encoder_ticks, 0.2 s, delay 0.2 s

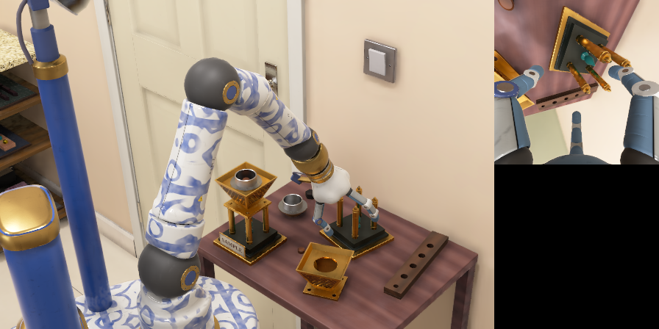R joints -28 20 -2 121 -41 16 61, 525 171 113, 48 2 -88, 88 4 48, 109, tips 0 -63 147, 54 31 147, -54 31 147. Torso joints 498. Camera -175 -1080 1171, 29 79 -54, 92 -38 -5
1732,2277,2022,3422,1585,2231,2737,109,0,-63,147,54,31,147,-54,31,147,498

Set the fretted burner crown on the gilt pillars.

1872,2247,2150,3425,1715,2300,2546,138,0,-77,147,66,38,147,-66,38,147,498
